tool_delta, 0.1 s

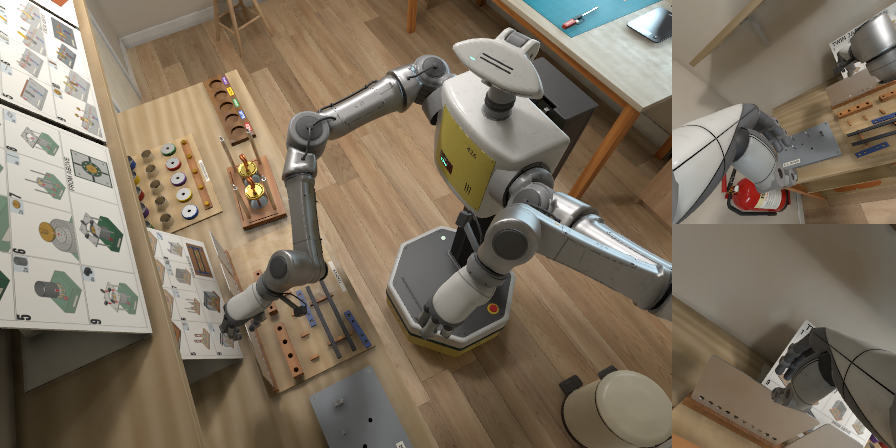R -306 1003 318, -23 97 -11, -88 -26 -41, 20, tips 16 33 134, 25 68 135, 7 69 135, -11 43 71. L 131 807 272, 0 100 0, 76 0 65, 35, tips 14 -25 134, 26 -77 136, 7 -77 135, -11 -43 71. Base. Camera 2061, -7 85 52, 100 8 0

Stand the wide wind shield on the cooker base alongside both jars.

R501494508498500501499t500500500i500499500m500500500r500500500 L500500500500500500499t499500500i500501500r500500500 B500500500
